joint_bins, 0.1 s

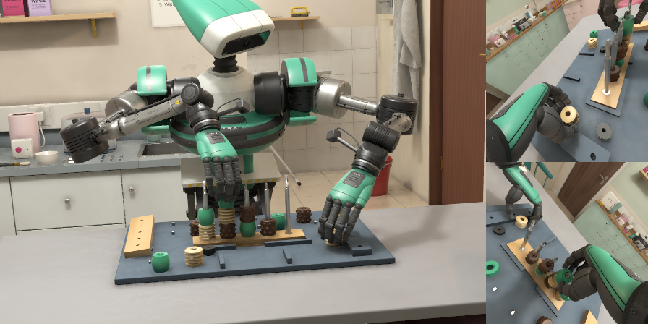R joints 85 34 -65 105 55 -83 44, 560 -42 128, 0 -1 -100, 94 33 0, 29, tips 15 25 125, 21 69 125, 4 69 125, -12 63 122, -28 65 109. L joints 86 48 -75 77 102 -59 -13, 618 176 45, -17 -19 -97, -77 64 2, 46, tips 15 -16 124, 21 -77 126, 4 -78 126, -13 -77 122, -28 -80 110. Torso joints 188. Base. Camera 1998 -119 490, -98 8 -20, 9 99 -5

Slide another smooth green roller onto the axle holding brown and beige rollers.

128 128 128 128 128 128 128 73 128 126 128 128 129 128 128 129 128 128 128 128 128 128 128 128 128 128 128 128 128 128 94 128 127 128 128 129 128 128 129 128 128 129 128 128 131 128 128 128 128 128
